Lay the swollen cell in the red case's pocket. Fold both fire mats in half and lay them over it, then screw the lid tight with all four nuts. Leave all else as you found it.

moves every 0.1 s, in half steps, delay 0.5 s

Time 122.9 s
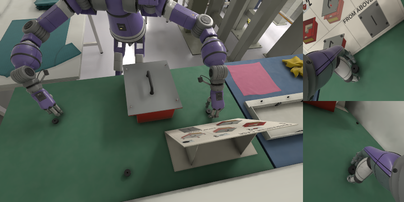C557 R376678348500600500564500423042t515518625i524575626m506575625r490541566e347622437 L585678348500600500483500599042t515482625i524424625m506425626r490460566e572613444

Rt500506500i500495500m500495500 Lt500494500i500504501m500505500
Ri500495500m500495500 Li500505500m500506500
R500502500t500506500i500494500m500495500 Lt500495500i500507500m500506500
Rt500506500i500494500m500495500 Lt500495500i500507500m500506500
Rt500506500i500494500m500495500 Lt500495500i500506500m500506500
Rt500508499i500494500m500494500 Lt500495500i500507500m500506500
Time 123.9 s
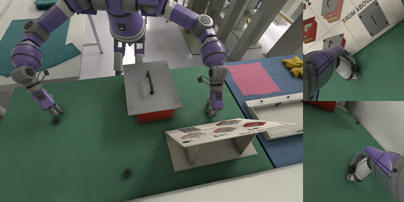C557 R376678349500600500564500423029t515523625i524566626m506567626r490541566e347622438 L585678348500600500483500599026t515474625i524433626m506434626r490460566e572613444

Rt501520494i498493497m500494496 Lr500500497
Rm499492497r500500497 Lt501487497i499506499r500500497
Rm499492497r500500497 Lr500500497
Rt501517496r500500497 Li499506498r500500497
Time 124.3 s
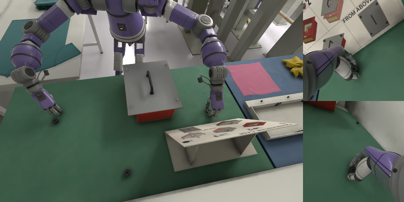C557 R376678348500600500564500423022t515524625i524561626m506563626r490541566e347622437 L585678348500600500483500599024t515475625i524437626m506436626r490460566e572613444

Rr500500497
Lm499507498r500499497
Rr500501497
R500498500 L500496500501500502500
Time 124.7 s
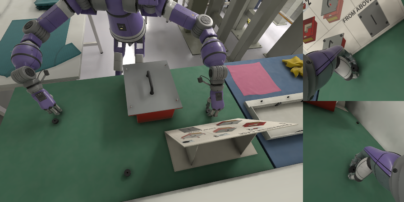C557 R376678349500600500564500423021t515527624i523562625m506564625r490541563e347622438 L585678348500600500483500599022t516473624i524436626m507435626r490460562e572613444

R500490500 L502488499r500499498
R499474498i499491497r500501498 L502474499
R499456498 L500456500
R502434499 L500436500e508472507
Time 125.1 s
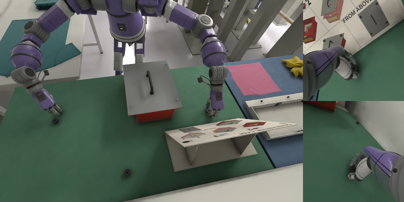C557 R376678349500600500564500423021t515527625i523562625m506564625r490541559e347622438 L585678348500600500483500599022t516473624i524436625m506436626r490459558e572613444

R502416499500498500500t502514496i499493498r500501500 L502418499e508466507
R502400499t502512497i499494498m500493497 L502400499
R502396503 L497394500
R513392507500498500500t501512497m500494498 L492392499500498500500t500486497m500507497r500499500
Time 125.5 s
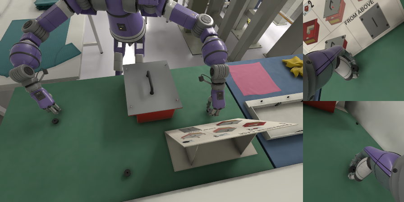C557 R376673348500600500564500423021t515527625i524561625m506564625r490542556e346620438 L585673348500600501483499599022t516473624i524436625m506436626r490458556e573612445

R527406515500496500500e494460495 L487406500t500487497
R545422526502494499500 L476422498500498500500
R562438538503492500500 L467438500500496500500
R584458549500488500500t501513496 L456458501500494500500
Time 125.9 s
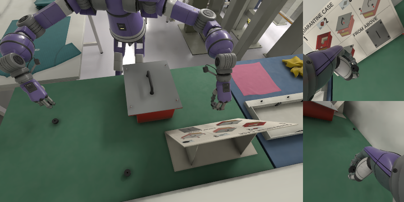C557 R376657348500600500564500424021t515526625i524561625m506563625r490543556e345615437 L585656348500600501483499599022t516473625i524436625m506436626r490458556e574607446

R598476555500486500500t501515496i499493498m500493497 L448476502500494500500t500486496
R605490560502484499500t501516496m500492497 L444490500501494502500t501485496i499506499
R609496562502484499500t501517496i498492498 L443496501501494502500t501483495i499507498m500508496
R610500564502484499500e514498482 L443498501500494500500t501483495i499508498m500509496
